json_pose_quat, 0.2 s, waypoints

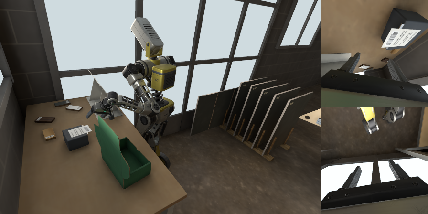R 290 -182 89, -8 2 -100, 20 98 1, 79. L 57 517 127, 59 25 -77, 15 90 41, 80. Base. Camera -803 997 736, 52 -70 -48, -77 -63 8
{"right": {"position": [0.290, -0.182, 0.089], "rotation": [0.041, -0.102, -0.994, -0.007], "gripper": 0.079}, "left": {"position": [0.057, 0.517, 0.127], "rotation": [0.290, 0.135, 0.931, 0.176], "gripper": 0.080}, "base": [0.000, 0.000, 0.000]}

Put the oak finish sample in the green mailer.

{"left": {"position": [0.106, 0.550, 0.113], "rotation": [0.277, 0.112, 0.932, 0.206]}}
